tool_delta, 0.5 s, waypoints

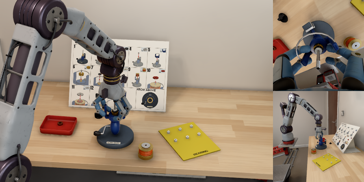R -79 841 1275, -1 100 0, 85 1 -53, 37, tips 18 -26 131, 18 27 131, -18 26 131, -18 -26 130. Camera 952, 1 50 87, 100 -1 0

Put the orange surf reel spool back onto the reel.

R499500496500500501506t500498500i500501500m500502500r500498500
